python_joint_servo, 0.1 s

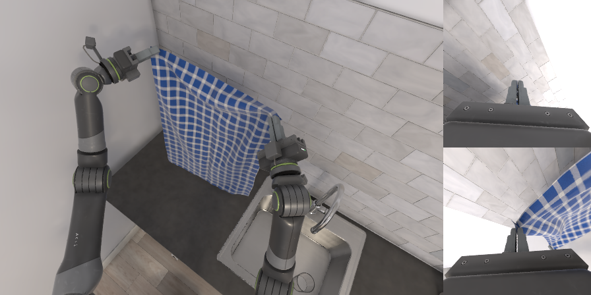R joints 91 4 68 30 -57 -50, 729 59 817, 78 62 10, -33 54 -78, 2. L joints 90 55 49 65 -62 -153, 727 472 853, 97 -25 5, -20 -61 77, 2. Torso joints 760. Camera 313 -25 1267, 49 28 -83, 56 -83 6
right.servo_j([1.595, 0.063, 1.185, 0.524, -0.987, -0.878])
right.gripper.move(0.002)
left.servo_j([1.573, 0.956, 0.862, 1.139, -1.088, -2.665])
left.gripper.move(0.002)
torso.move(0.760)

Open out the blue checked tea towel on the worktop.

right.servo_j([1.534, 0.054, 1.279, 0.541, -1.079, -0.855])
right.gripper.move(0.005)
left.servo_j([1.497, 0.987, 0.956, 1.154, -1.161, -2.600])
left.gripper.move(0.000)
